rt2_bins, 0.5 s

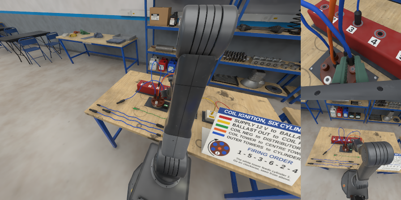R 519 158 140, 58 50 -64, 65 -76 0, 13. Base. Head 22 44. Camera -93 31 658, 67 26 -70, 37 -93 0

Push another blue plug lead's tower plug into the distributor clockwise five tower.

0 129 129 114 128 128 125 255 128 128 128 128 128
